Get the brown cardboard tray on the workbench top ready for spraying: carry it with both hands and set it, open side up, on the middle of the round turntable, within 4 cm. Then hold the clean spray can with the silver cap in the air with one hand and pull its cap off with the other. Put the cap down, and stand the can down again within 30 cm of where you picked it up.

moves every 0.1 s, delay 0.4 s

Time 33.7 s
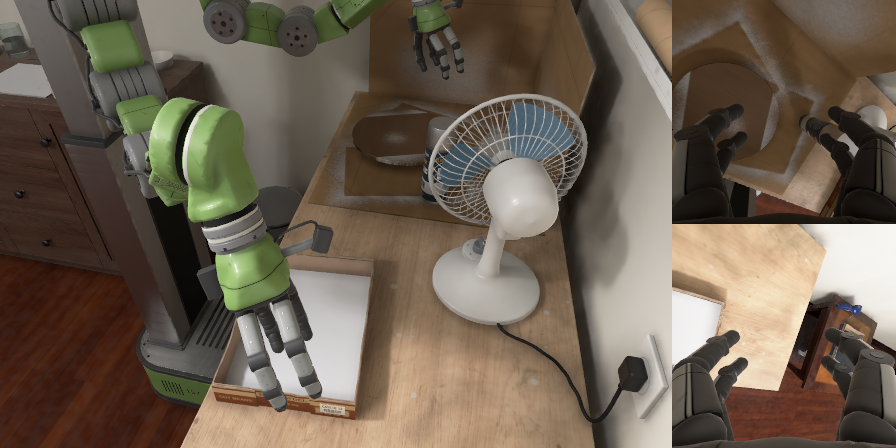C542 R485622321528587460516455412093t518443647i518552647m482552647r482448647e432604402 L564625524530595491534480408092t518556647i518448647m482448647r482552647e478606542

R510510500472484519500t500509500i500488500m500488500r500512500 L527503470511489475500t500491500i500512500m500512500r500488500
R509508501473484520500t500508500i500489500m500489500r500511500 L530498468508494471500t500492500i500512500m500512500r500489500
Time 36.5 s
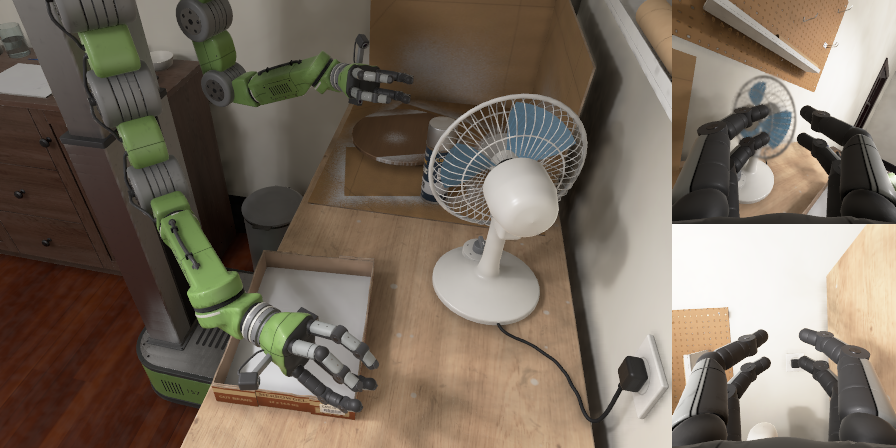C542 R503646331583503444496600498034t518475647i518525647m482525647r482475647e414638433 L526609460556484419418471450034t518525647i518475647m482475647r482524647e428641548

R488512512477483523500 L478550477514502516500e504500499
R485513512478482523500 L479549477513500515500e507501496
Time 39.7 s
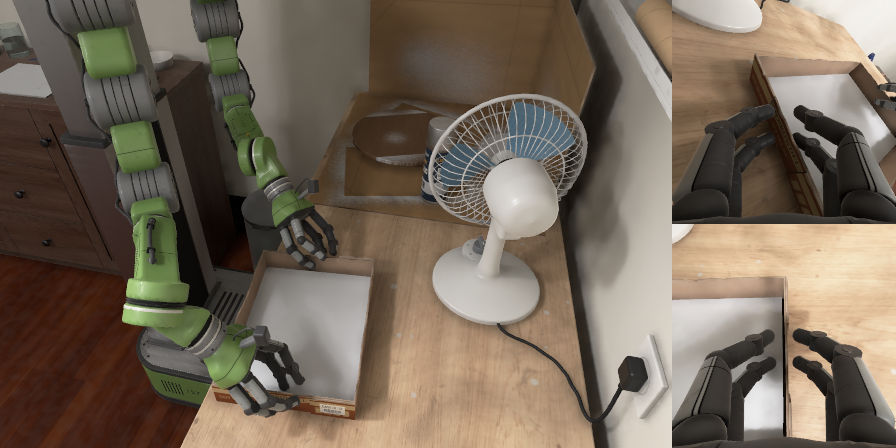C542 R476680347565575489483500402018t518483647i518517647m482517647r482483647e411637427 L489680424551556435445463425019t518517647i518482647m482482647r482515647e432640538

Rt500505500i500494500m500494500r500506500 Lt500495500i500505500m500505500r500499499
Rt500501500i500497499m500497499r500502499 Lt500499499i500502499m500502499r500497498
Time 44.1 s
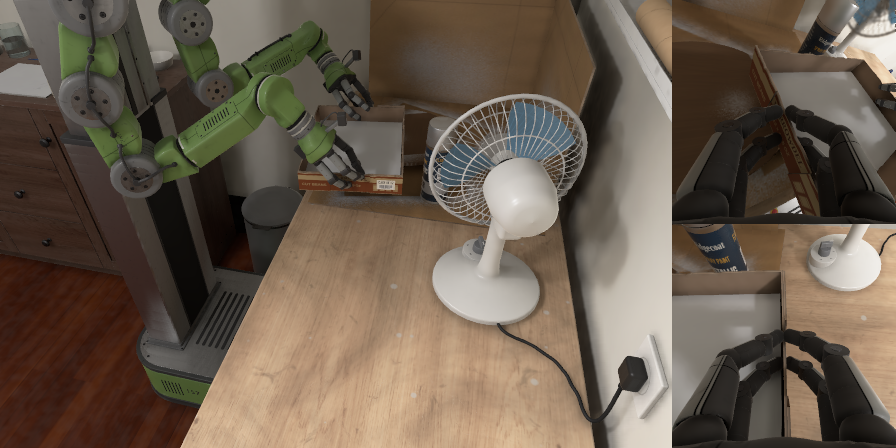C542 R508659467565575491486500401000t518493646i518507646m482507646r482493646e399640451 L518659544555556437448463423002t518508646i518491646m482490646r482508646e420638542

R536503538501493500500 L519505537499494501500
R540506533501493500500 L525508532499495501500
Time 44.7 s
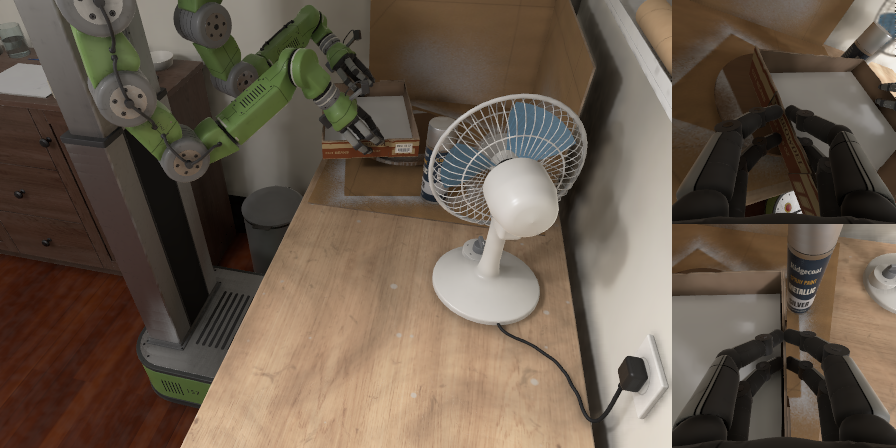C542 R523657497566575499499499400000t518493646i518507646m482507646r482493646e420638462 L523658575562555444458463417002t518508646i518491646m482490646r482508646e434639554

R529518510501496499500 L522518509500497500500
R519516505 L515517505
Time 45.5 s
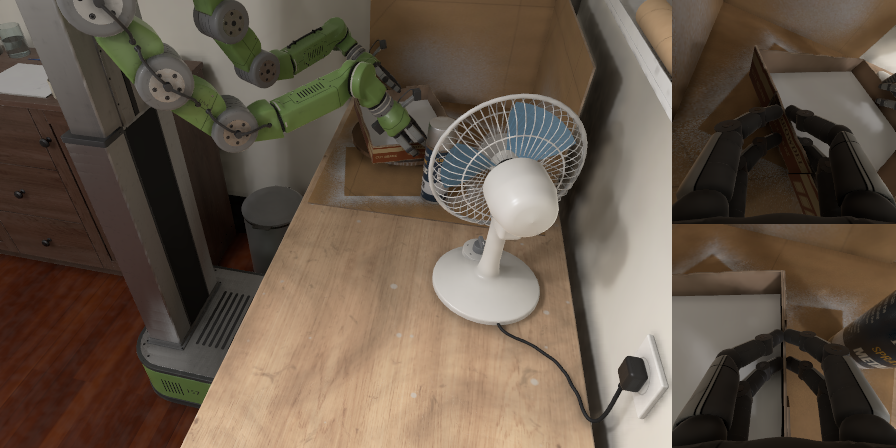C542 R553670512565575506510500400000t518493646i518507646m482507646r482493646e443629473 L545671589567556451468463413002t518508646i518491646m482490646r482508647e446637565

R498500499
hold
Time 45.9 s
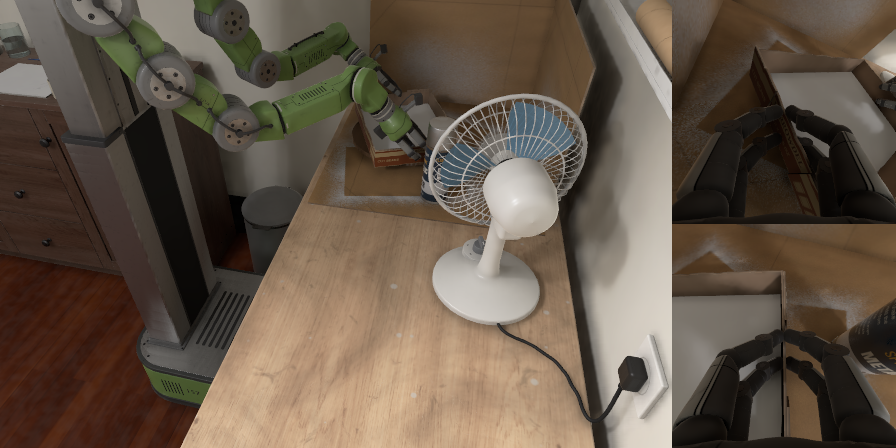C542 R554673512566575507511500401000t518493646i518507646m482507646r482493646e444629473 L545674589568556452468463413001t518508646i518491646m482491646r482508647e447637565

L499499498
R498500498 L499499497
hold
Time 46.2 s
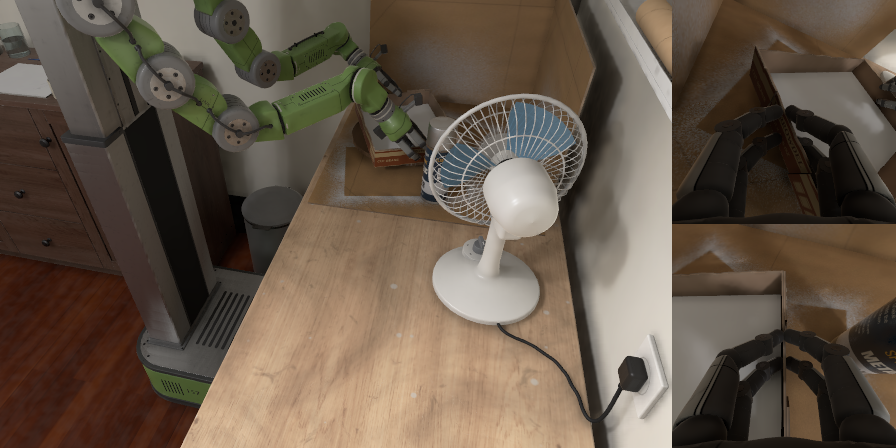C542 R554673512566575507511500401000t518493646i518507646m482507646r482493646e443629473 L545674589568556452469463413001t518508646i518491646m482491646r482508647e447637566

hold
R499500499
L499499499499501500500
R498499499t500506497i500489495m500489495r500511495 L498498499t500493497i500510496m500510496r500488495
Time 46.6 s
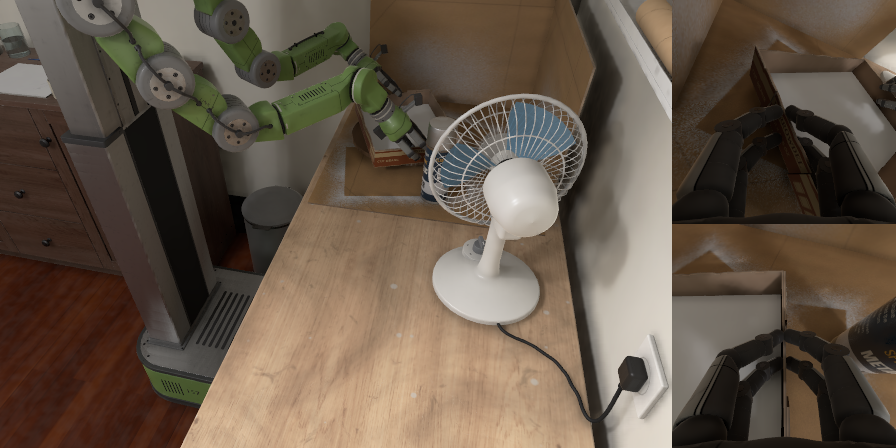C542 R554673511566575507511500401000t518493646i518507646m482507646r482493646e443629473 L545674589568556452469463413001t518508646i518491646m482490646r482508646e447637565

R497497499t500501500i500499500m500499500r500501500 L496496498t500499500i500501500m500501500r500499500
R494493499t500499500i500501500m500501500r500499500 L494492498t500501500i500499500m500499500r500501500
R490487499t500499500i500501500m500501500r500499500 L490487498500500500500t500502500i500498500m500498500r500502500
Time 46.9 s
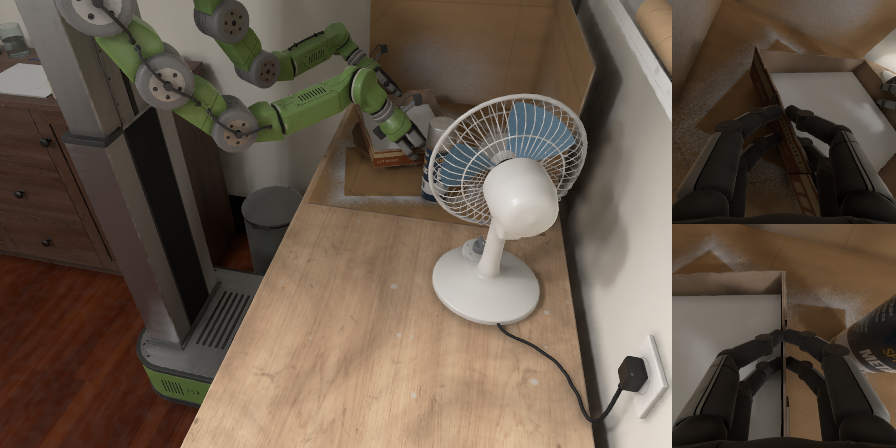C542 R554673511566575507511500401000t518493646i518507646m482507646r482493646e443629473 L545674588568556452468463413001t518508646i518491646m482490646r482508646e447637565

R485481498t500498499i500501499m500502499r500498499 L485482498t500502499i500498499m500498499r500502499
R480475497t500497499i500502499m500502499r500498499 L480475497t500502500i500497500m500498500r500503500
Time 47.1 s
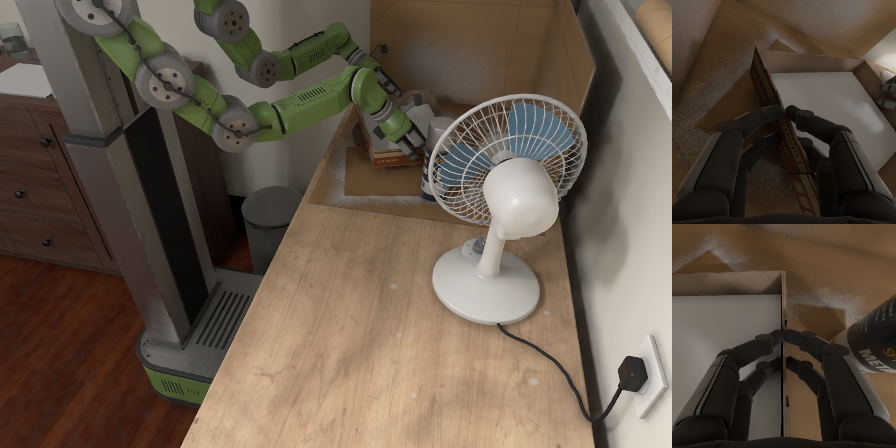C542 R553673511566575507511500401000t518493646i518507646m482507646r482493646e443629473 L545674588567556451468462413002t518508646i518491646m482490646r482508647e447637565

R478472496t500492500i500509500m500509500r500492500 L478472496t500508500i500492500m500492500r500509500
R480476497t500487501i500514500m500513500r500487500 L480476497t500512500i500489500m500489500r500513500
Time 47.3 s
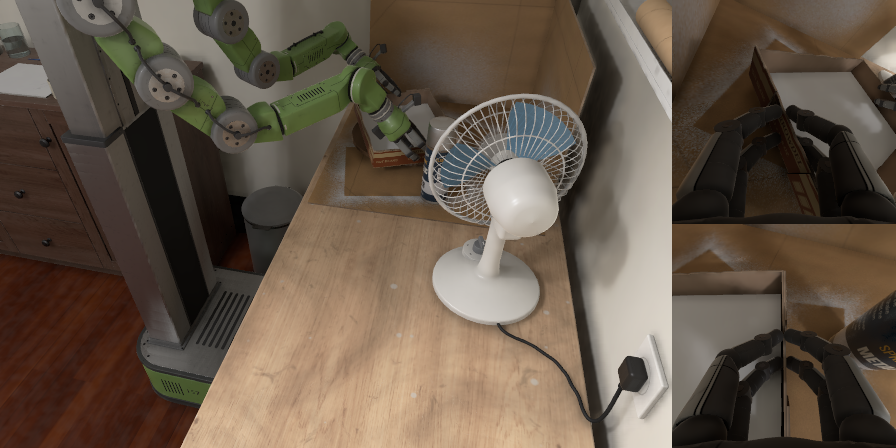C542 R553672511565575507511499401000t518492646i518508647m482508647r482492647e442629472 L544673588567556451468462413004t518509647i518490646m482489646r482509647e446637565

R486483498 L486483498t500510500i500491501
R494492499i500507500m500507500 L494492499m500495501r500506500
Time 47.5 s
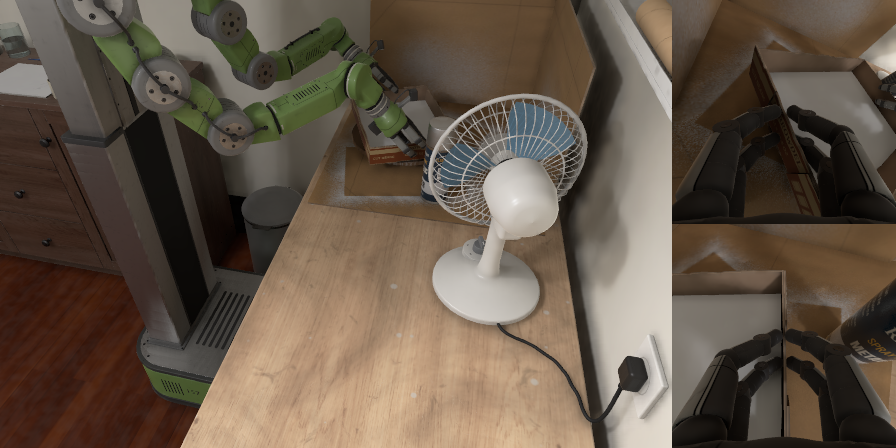C542 R550669511566575507511500401002t518491646i518509647m482509647r482491647e440631472 L541669588567556452469463413006t518510646i518488646m482488646r482510647e444637564

L499498499
Li500499500
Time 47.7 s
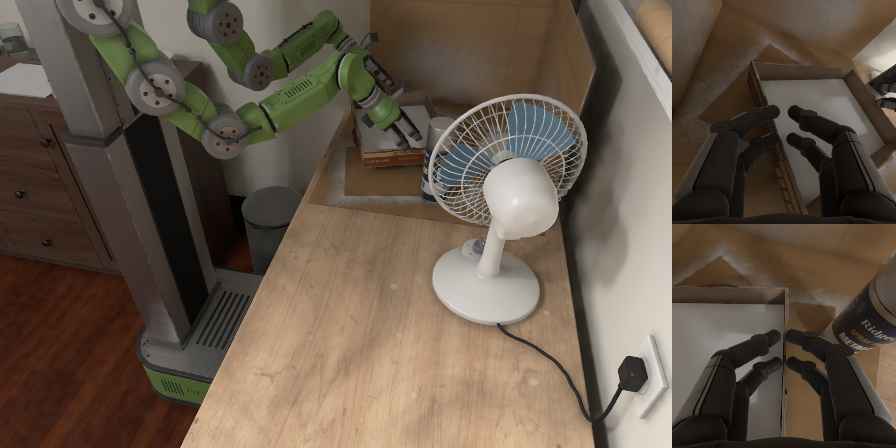C542 R545662510566575507511500401008t518488645i518511646m482511646r482489646e437632471 L537663587567556452469463413011t518513646i518486646m482486646r482512647e442637562

R499499499
R498498499t500495500i500505500m500505500r500494500 L498497499t500505500i500495500m500495500r500505500
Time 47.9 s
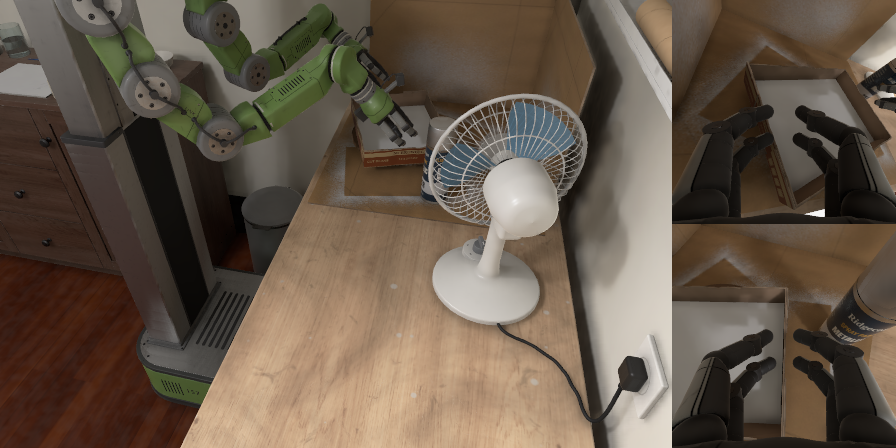C542 R542659510566575507511500401025t518479646i518520646m482520646r482480646e435632470 L533659587567556452469463413026t518521646i518479646m482479646r482521647e440637561

R497496500t500489500i500511500m500511500r500489500 L498495498t500511500i500490500m500490500r500511500
R496494499500499500500t500485500i500516500m500516500r500484500 L499491495500501499500t500515500i500485500m500485500r500516500
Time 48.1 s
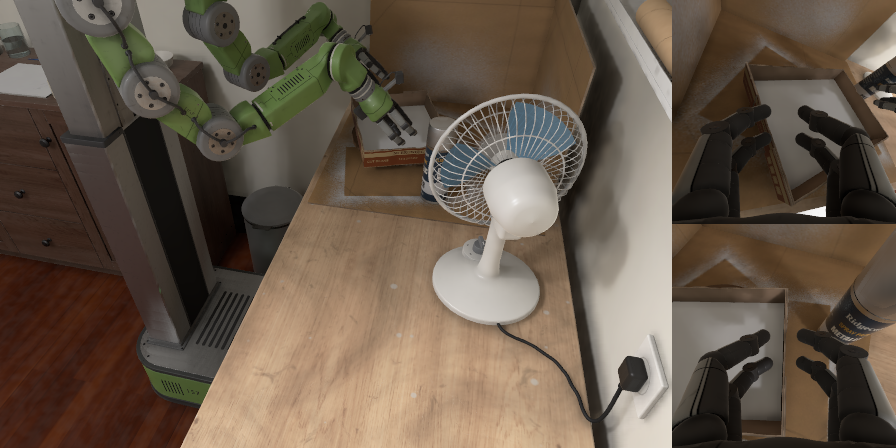C542 R542658510566575507511500401029t518477647i518522646m482522646r482478646e435632470 L533659587567556452469462413029t518523646i518477647m482477647r482522647e440637561

R494491497500498500500t500483500i500518500m500518500r500482500 L502486489500503499500t500517500i500482500m500482500r500518500
R491487493501496500500t500482500i500519500m500519500r500481500 L506482481500506498500t500517500i500481500m500481500r500518500
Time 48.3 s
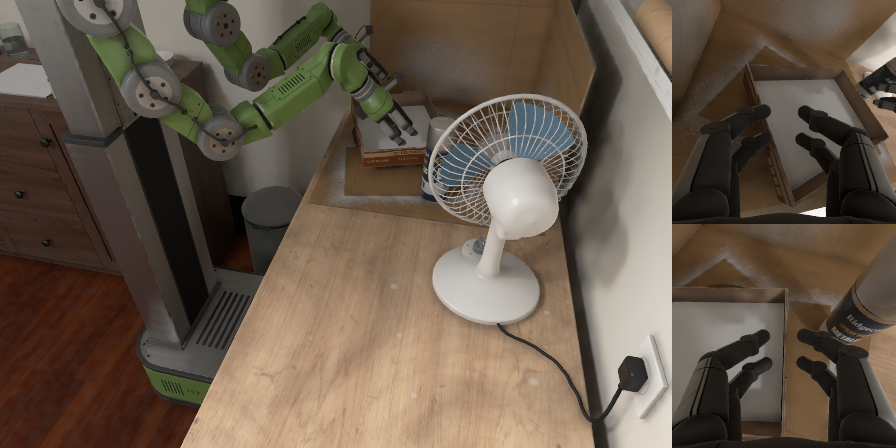C542 R542658510566575507511499401030t518477647i518523646m482523646r482478646e435632470 L533659587567556451468462413030t518523646i518477647m482477647r482522647e440637561

R488481487502493499500t500482500i500519500m500519500r500481500 L510478470501510496500t500518500i500481500m500481500r500519500
R485478480502490499500 L513477462501514495500t500514500i500485499m500485499r500515499
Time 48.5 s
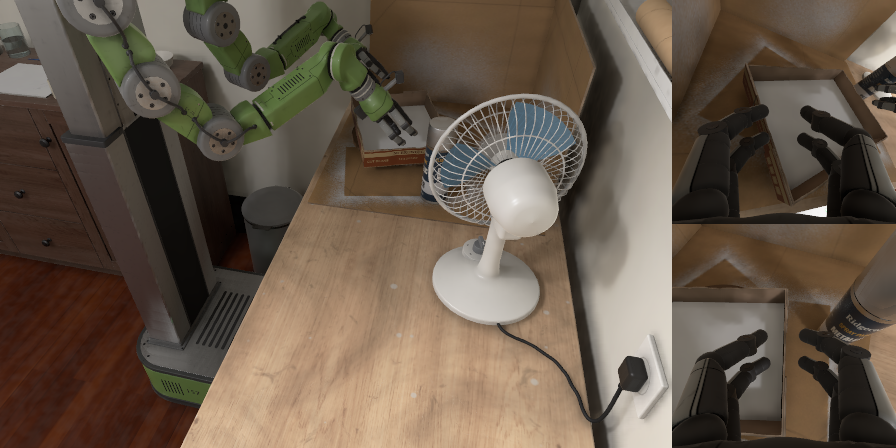C542 R542658510566575507511499401039t518472647i518527646m482527646r482473646e435632470 L533658587567556451468462413039t518528647i518473647m482473647r482527647e440637561

R485474475502487499500 L515479457501517494500
R487474472502485499500 L516482455500519494500r500504500
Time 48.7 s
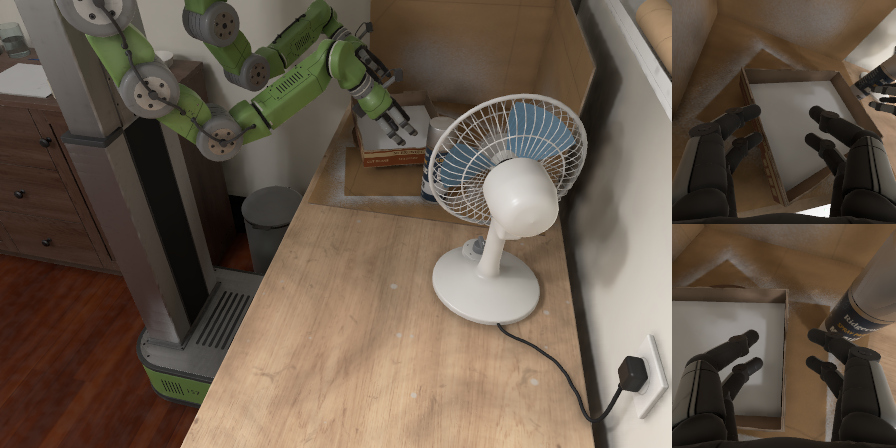C542 R540656510565575508512499401060t518462647i518537647m482537647r482463646e435632470 L534656585567555450467462414059t518538647i518463647m482463647r482537647e440637561

R491475471502485499500t500499500 L517486453500520493500
R494476472502486499500 L518490452500520493500
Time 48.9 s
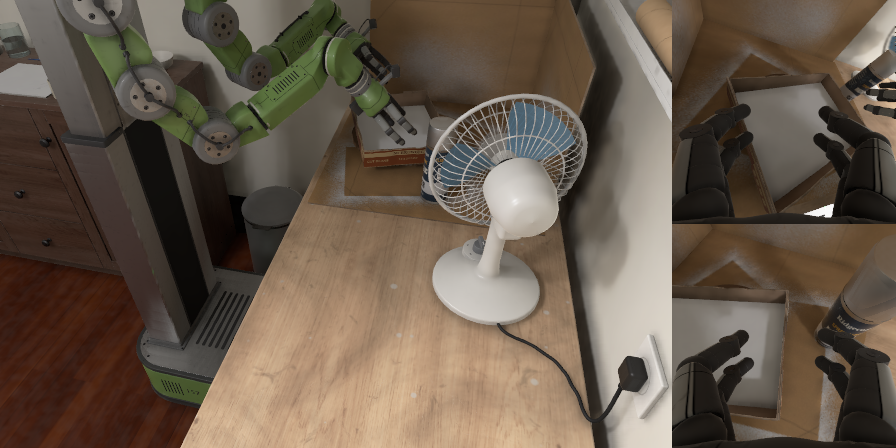C542 R538652508565575512517501401083t518450647i518549647m482549647r482451647e433633468 L536651579564554446460464416082t518549647i518451647m482451647r482548647e441636561

R495477473502487499500 L518494452500520493500
R497478473501487498500 L517497452500521492500
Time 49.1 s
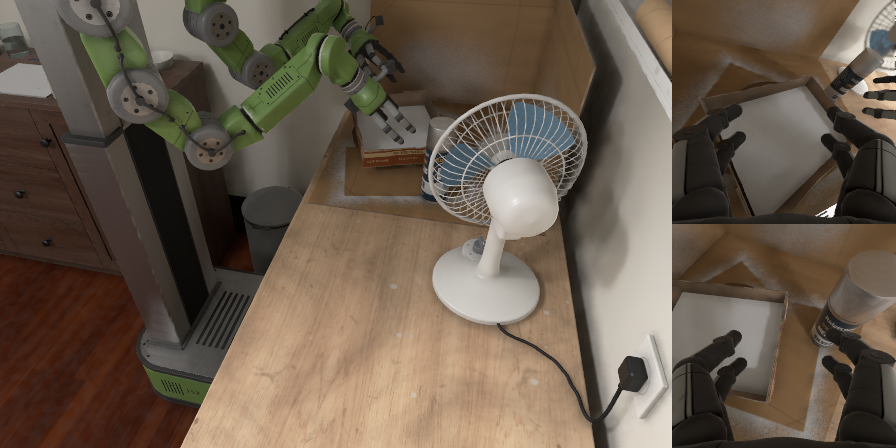C542 R535647503565574519526502404095t518444647i518555647m482555647r482445647e430634464 L539647570560552439448467421097t518557647i518444647m482444647r482556646e444635561

R499479473501486498500 L517500451500521491500
R501478473501486498500 L518504451501521491500
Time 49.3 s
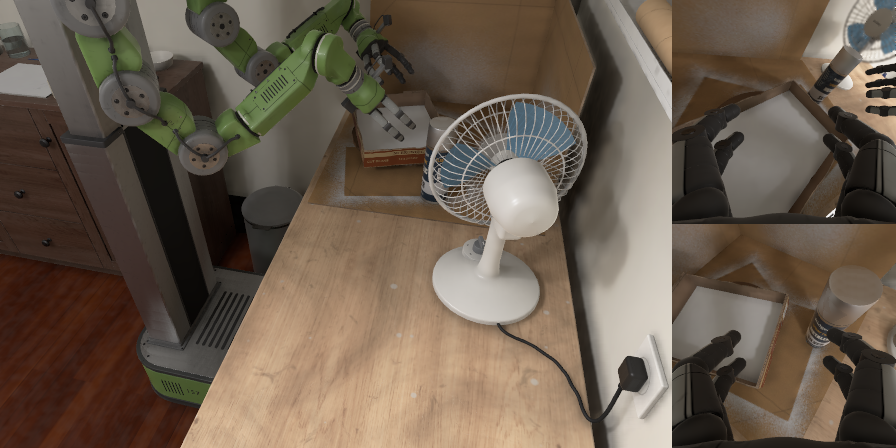C542 R532642497563573527537503407096t518444647i518556647m482556647r482444647e429635461 L542644559552549431436469430099t518557647i518443646m482443646r482558647e448634561

R503478472501486499500 L518509452501522491500
R508480473500486499500 L517514454500522491500
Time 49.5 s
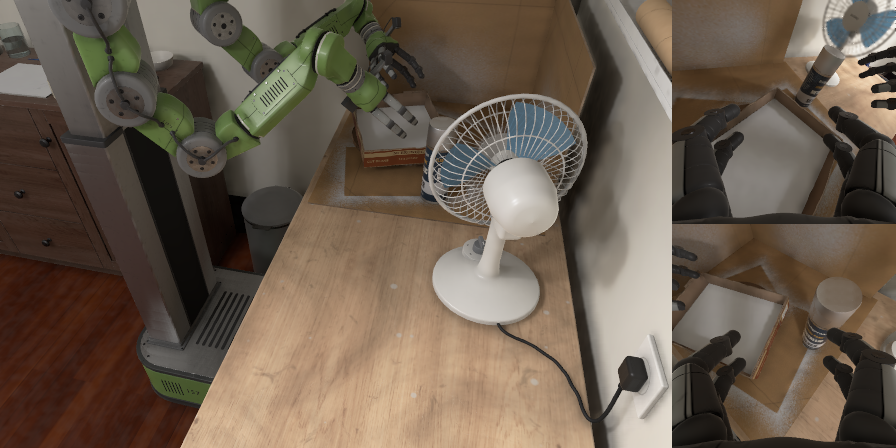C542 R531637492561572535546504411097t518444647i518556647m482556647r482444646e430634458 L546642548544547423425473440099t518557647i518443646m482443646r482558647e453633561

R516480473500485498500 L517520456500521491500
R522482475500484497500 L516524459501519492500
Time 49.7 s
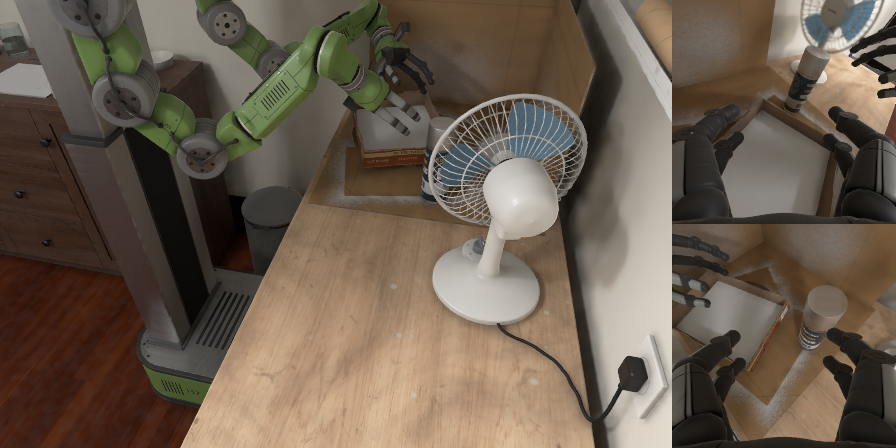C542 R531632486558570541555504417097t518444647i518556647m482556647r482444646e432633455 L549642538534545417414478453099t518557647i518443646m482443646r482557647e458632560

R526487481500485498500 L513525464501516493500
R524493490500488498500 L509522470501513494500
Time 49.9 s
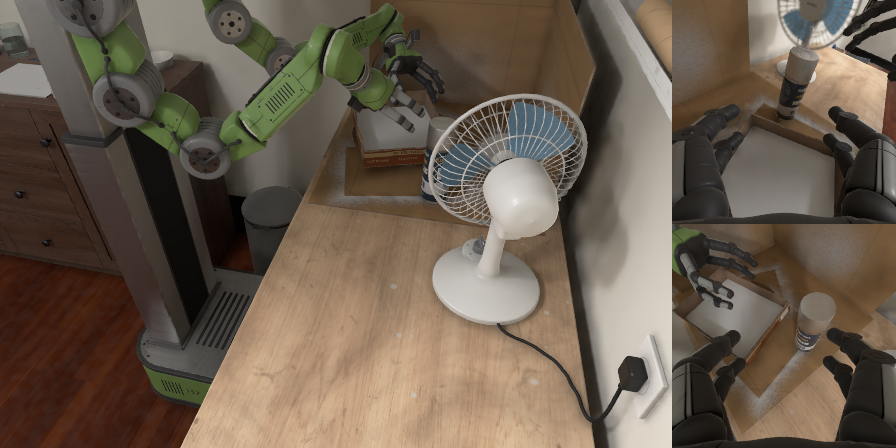C542 R531628481554569547563503423097t518444647i518556647m482556647r482444646e436630452 L553644527522543413407484468099t518557647i518443646m482443646r482557647e466629559

R518499500500492498500 L504516476501509495500
R510503505500495499500 L500509484501506497500
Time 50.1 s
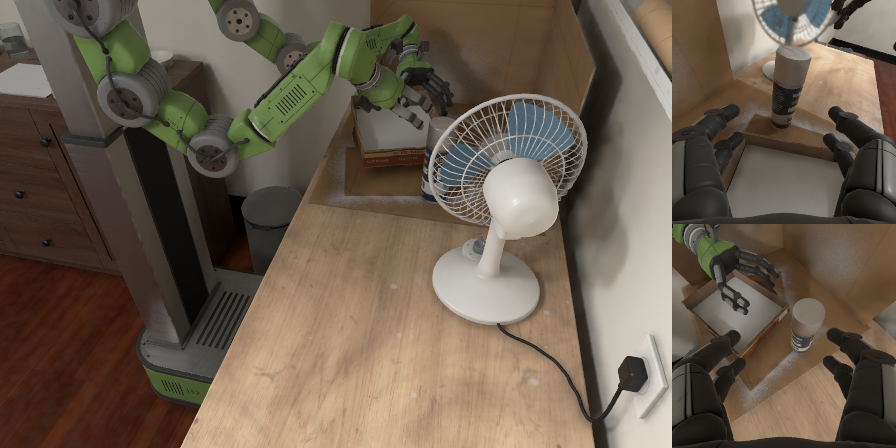C542 R535623475549569553572502430097t518444647i518556647m482556647r482444646e442627448 L556648517511542410402490484099t518557647i518443646m482443646r482557647e474626558

Re508502500 Le507493497
L498499499500500499500
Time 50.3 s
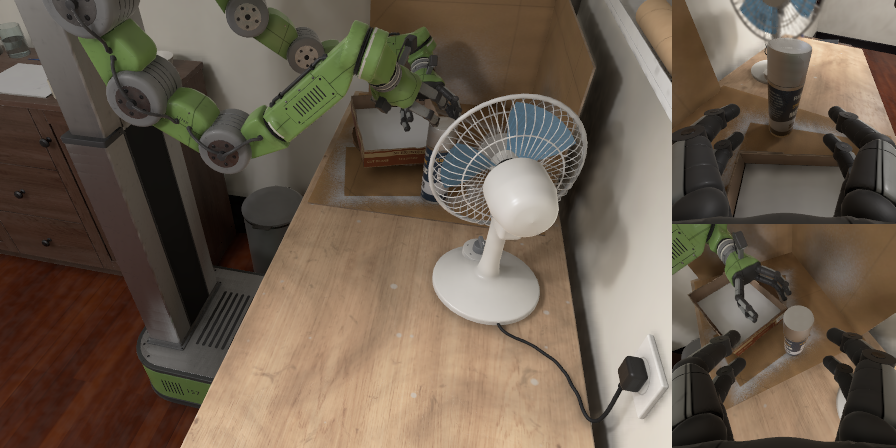C542 R540621470544568559579501439097t518444647i518556647m482556647r482444646e450622444 L559654509501541409400495497099t518557647i518443646m482443646r482557647e481622555

hold
hold
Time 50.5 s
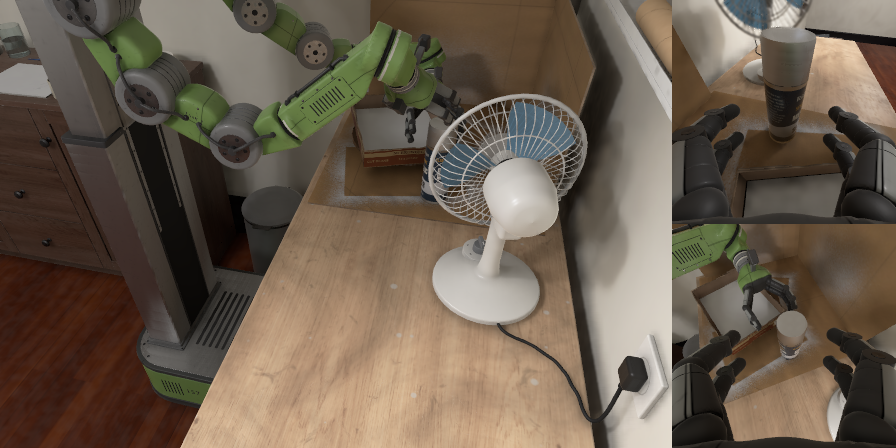C542 R545621470541568562583500445097t518444647i518556647m482556647r482444646e454619443 L560658503495542409400499505099t518557647i518443646m482443646r482557647e486619553

hold
hold
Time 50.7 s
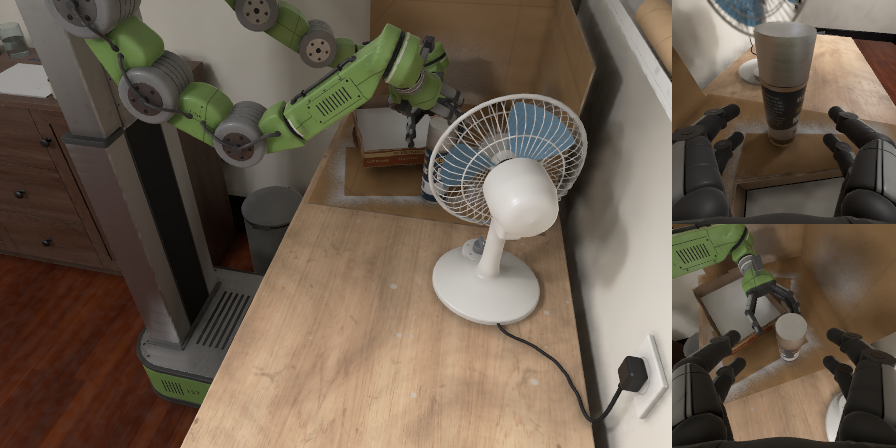C542 R546621471539567562585500447097t518444647i518556647m482556647r482444646e456619443 L560659502493542410400500507099t518557647i518443646m482443646r482557647e488617553

L499499500
L499499501
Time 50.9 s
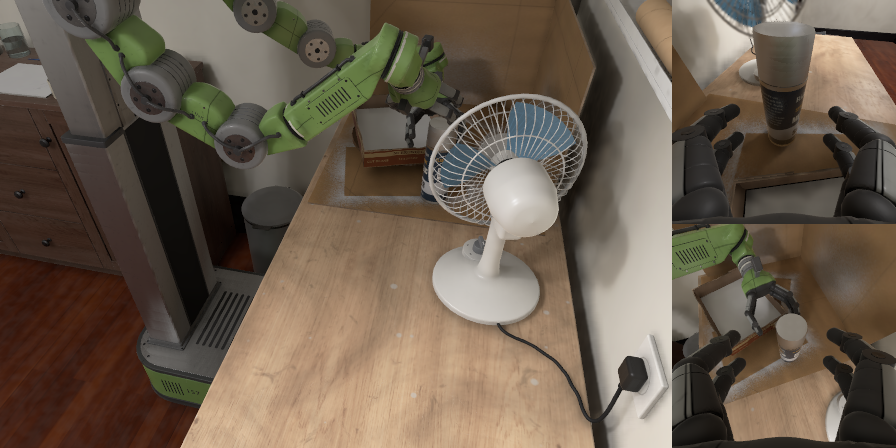C542 R546621471540567562585500447097t518444647i518556647m482556647r482444646e456619443 L560659502494542409400500507099t518557647i518443646m482443646r482557647e487617553

hold
hold
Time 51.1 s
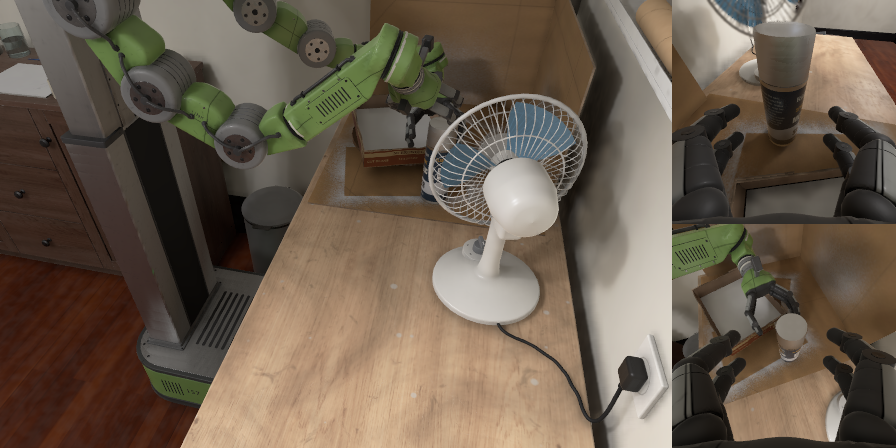C542 R546621471540567562584500446097t518444647i518556647m482556647r482444646e456619443 L560659502494542409400500507099t518557647i518443646m482443646r482557647e487617553

hold
L498502491t500492500i500506500m500506500r500496500
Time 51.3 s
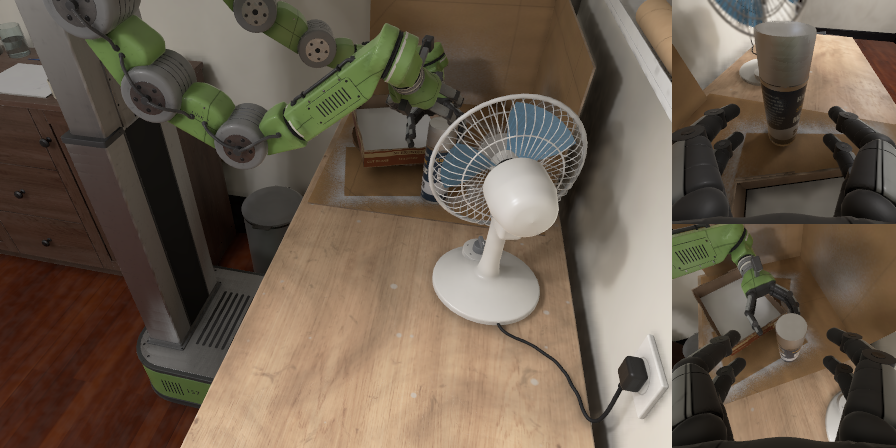C542 R546621471540567562584500446097t518444647i518556647m482556647r482444646e456619443 L560659502494542409400500507099t518557647i518443646m482443646r482557647e487617553

L498504482
L498507474t500494500i500506501r500496500
L498509470t500499500i500506501m500506501r500496500
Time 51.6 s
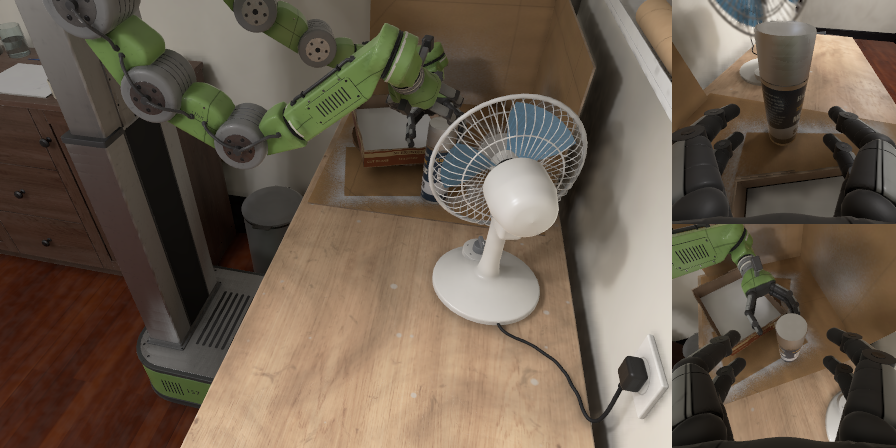C542 R546621471540567562584500446097t518444647i518556647m482556647r482444646e456619443 L560659502494542409400500506099t518557647i518443646m482443646r482557647e488617553

L498508473i500506500m500506500r500496500
L498505480r500496500
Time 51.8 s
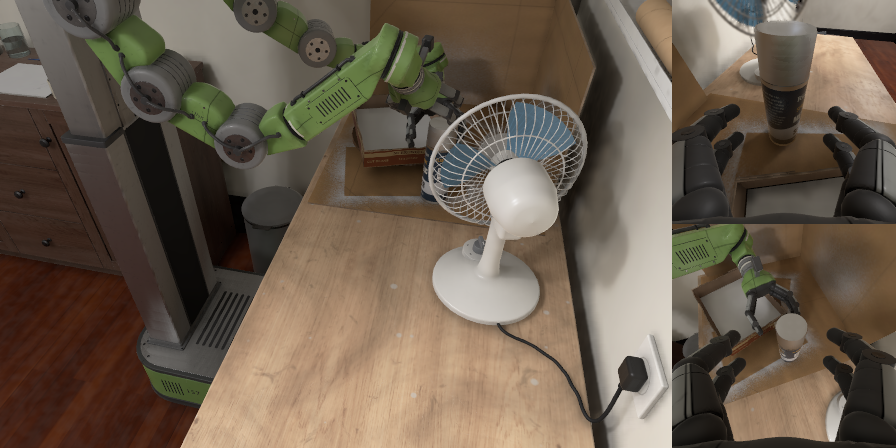C542 R546621471540567562584500446097t518444647i518556647m482556647r482444646e456619443 L560659501494542409400500507097t518556647i518443646m482443646r482557647e488617552

L497504487t500498500i500504500m500504500r500496500
L498502493t500497500i500505500m500505500r500496500
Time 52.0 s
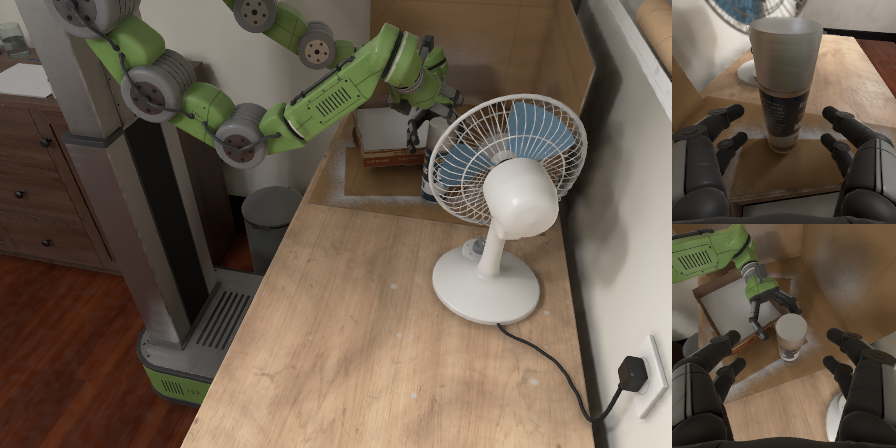C542 R546621471540567562584500446097t518444647i518556647m482556647r482444646e456619443 L560661496494542409400500507086t518550647i518448646m482448646r482554647e488618550

L498500497t500496500i500505500m500505500r500496500
L499498499t500496500i500505500m500505500r500496500
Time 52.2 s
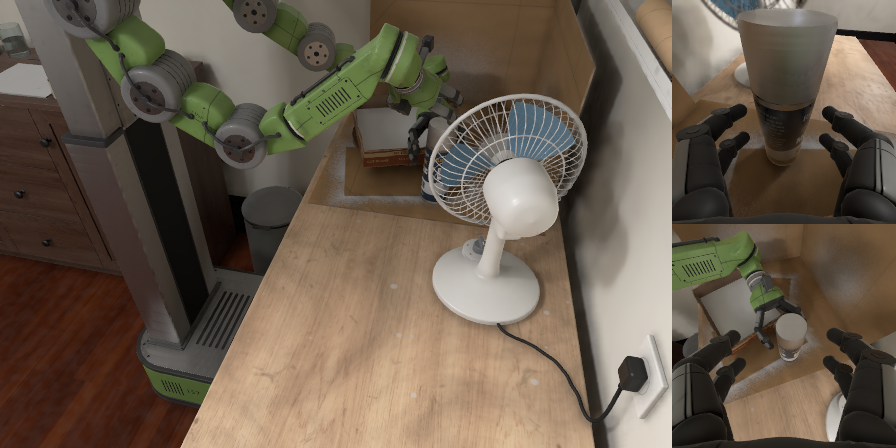C542 R546621471540567562584500446097t518444647i518556647m482556647r482444646e456619443 L559663489494542409400500507083t518550647i518451647m482451647r482552647e488618547

Lt500496500i500505500m500505500r500495500
Li500505500m500505500r500495500
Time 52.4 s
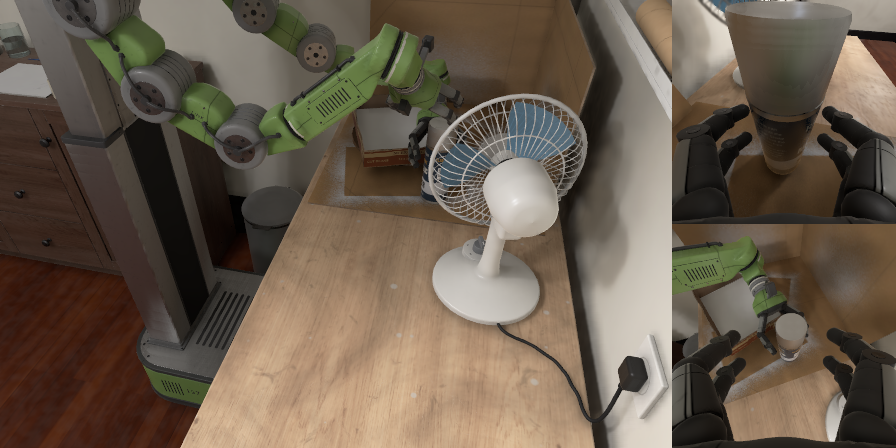C542 R546621471540567562584500446097t518444647i518556647m482556647r482444646e456619443 L559664486494542409400500507081t518550647i518454646m482453646r482550647e488618546

Lt500496500i500505500m500505500r500495500
Lt500495500i500505500m500505500r500495500
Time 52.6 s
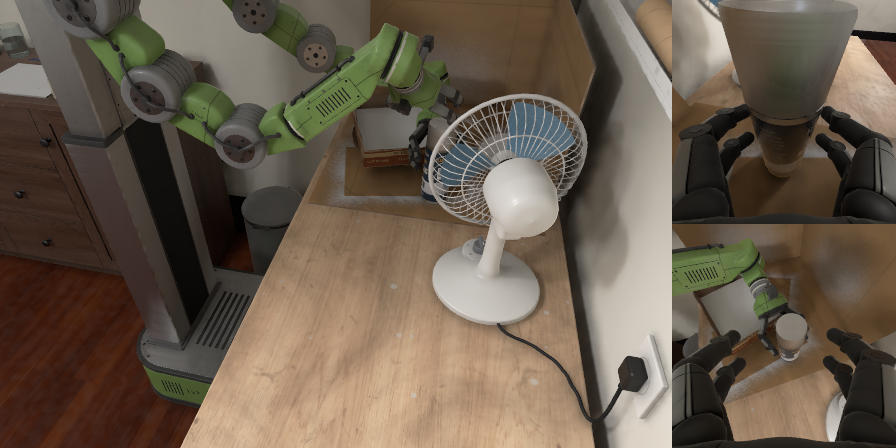C542 R546621471540567562584500446097t518444647i518556647m482556647r482444646e456619443 L559665486494542409400500507075t518548647i518457647m482457647r482547647e488618545

Lt500495500i500499500m500505500r500495500
Lt500495500i500499500m500499500r500500499
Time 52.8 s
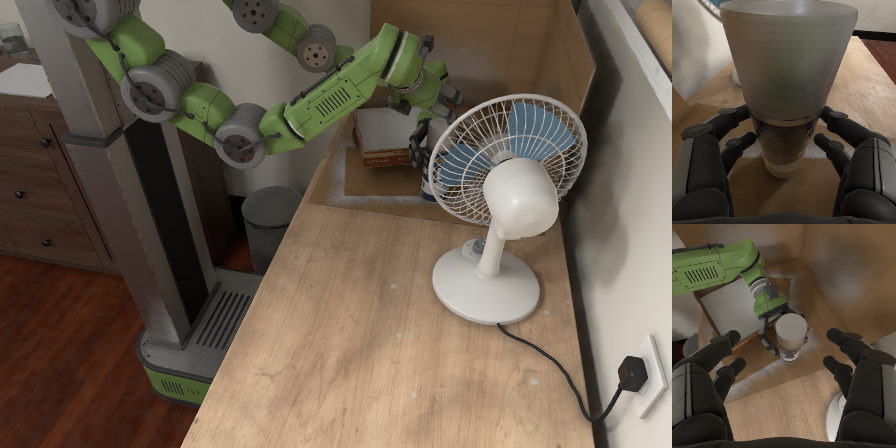C542 R546621471540567562584500446097t518444647i518556647m482556647r482444646e456619443 L559664486494542409400500507070t518545647i518459647m482459647r482545647e488618545

Lt500490498i500516497m500515497r500485497
Lt500479496i500534491m500532491r500469493
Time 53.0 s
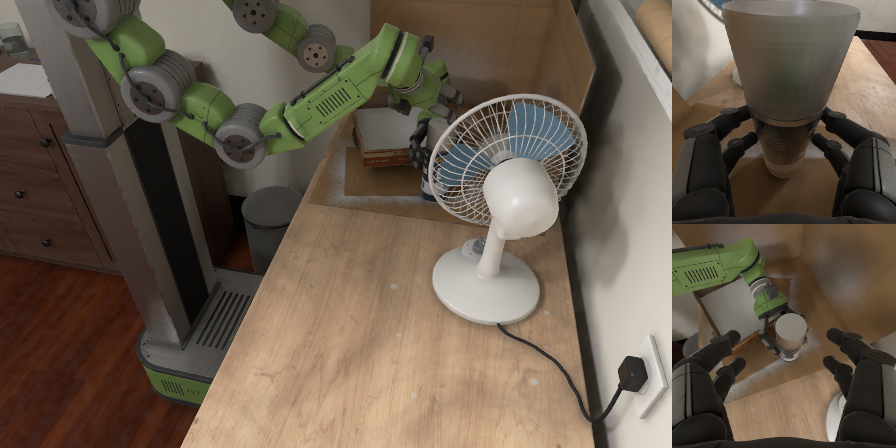C542 R546621471540567562584500446097t518444647i518556647m482556647r482444646e456619443 L559664486494542409400500507066t518543647i518461647m482461647r482542647e488618545

Lt500471491i500545483m500545483r500457486
Lt500471492i500542484m500543484
L498499500m500542485
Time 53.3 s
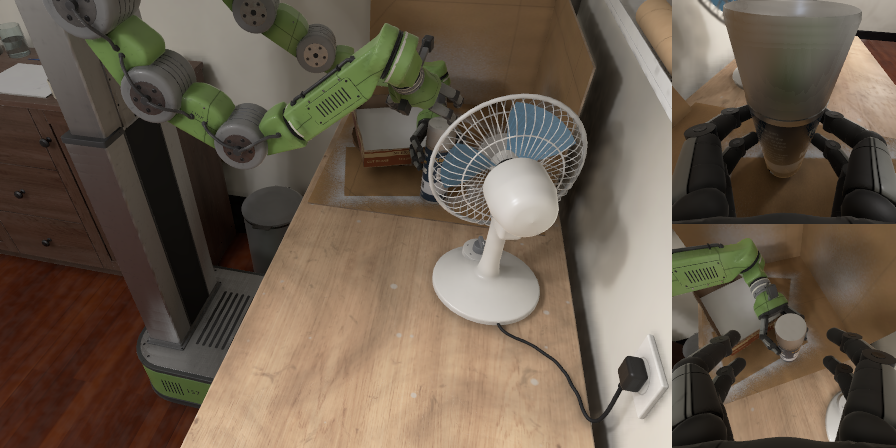C542 R546621471540567562584500446097t518444647i518556647m482556647r482444646e456619443 L559664486494542409400500507063t518540647i518461647m482462647r482541647e488618545

hold
L497499500
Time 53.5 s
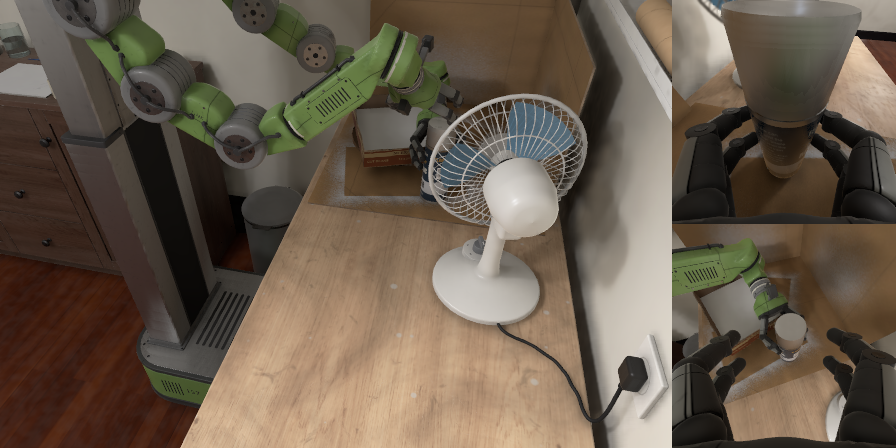C542 R546621471540567562584500446097t518444647i518556647m482556647r482444646e456619443 L559664486494542409400500507059t518539646i518464646m482464646r482540646e488618545

hold
hold
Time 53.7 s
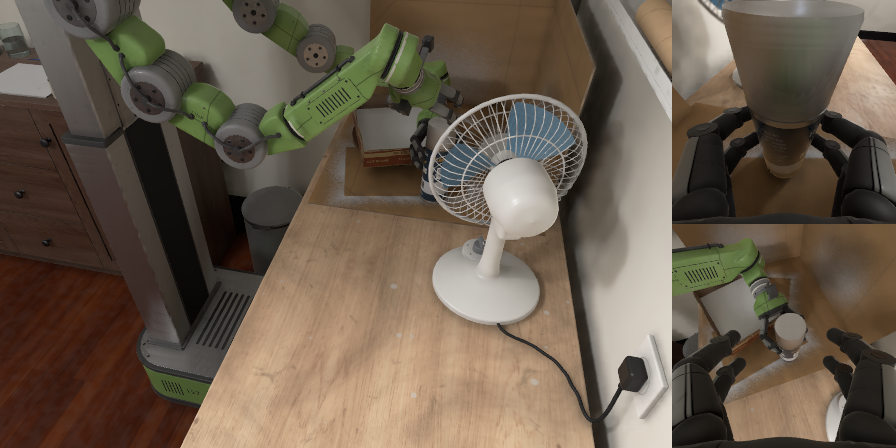C542 R546621471540567562584500446097t518444647i518556647m482556647r482444646e456619443 L559664486494542410400500507058t518538646i518465646m482464646r482539646e488618545

hold
L498496500
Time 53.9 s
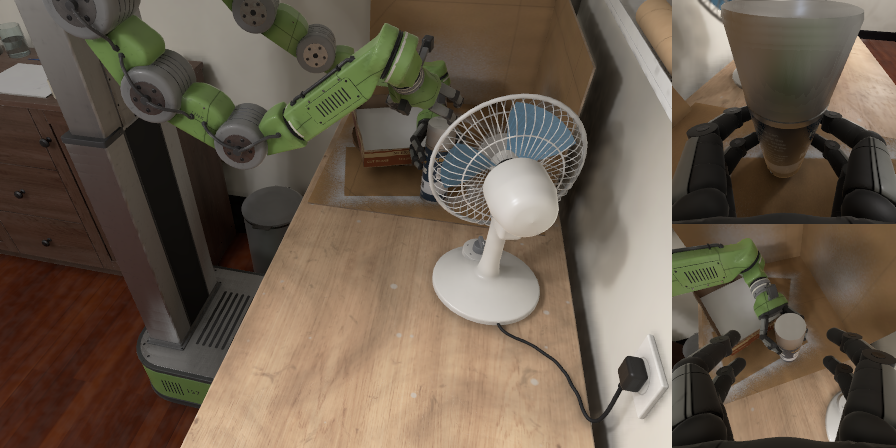C542 R546621471540567562584500446097t518444647i518556647m482556647r482444646e456619443 L559664485494542410400500506058t518538646i518465646m482464646r482539646e488618545

L498493500
L498487500500501500500
L497480500500502500500
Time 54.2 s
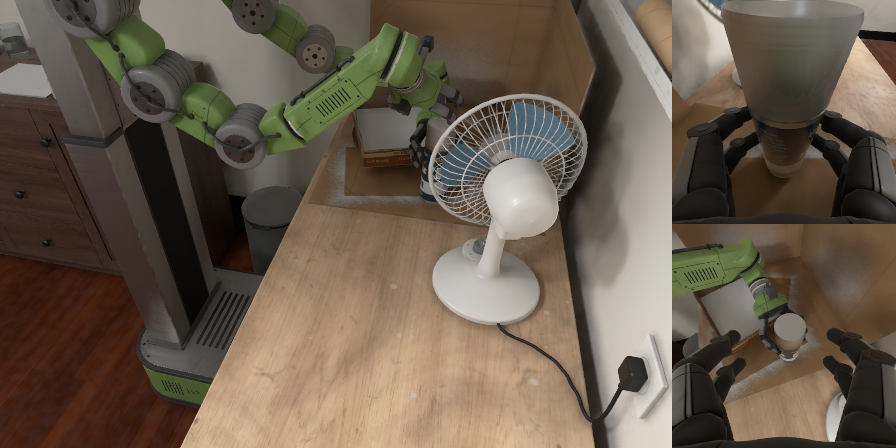C542 R546621471540567562584500446097t518444647i518556647m482556647r482444646e456619443 L559664485494542410400500506058t518538646i518465646m482464646r482539646e487618545

L494474499500505500500
L492472498500507500500
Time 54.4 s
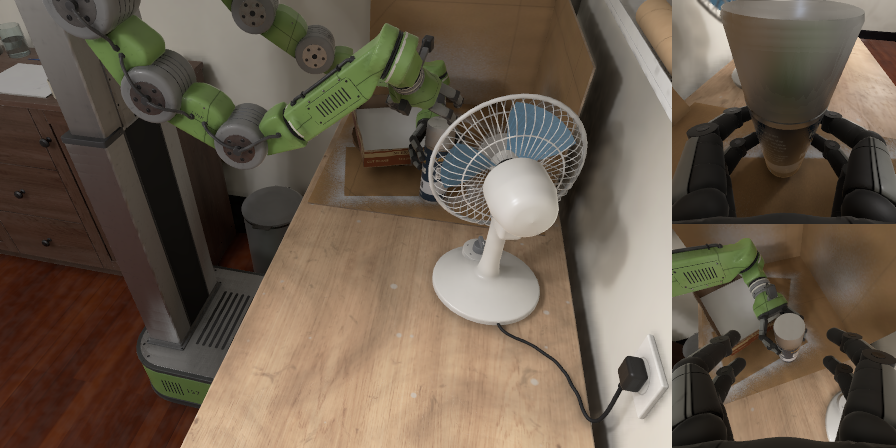C542 R546621471540567562584500446097t518444647i518556647m482556647r482444646e456619443 L558664486494542410400500507058t518538646i518465646m482464646r482539646e487618545

L491476498499507500500
L490483498499506500500
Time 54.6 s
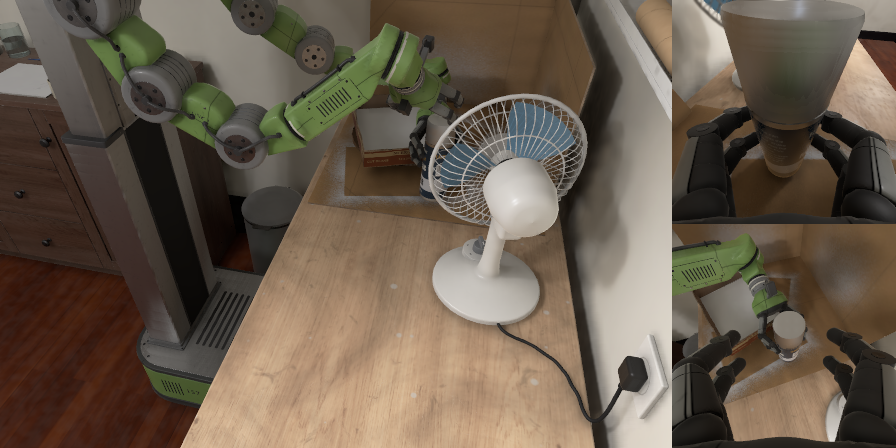C542 R546621471540567562584500446097t518444647i518556647m482556647r482444646e456619443 L558661486493542410400500507058t518538646i518465646m482464646r482539646e487619545

L493491499
hold
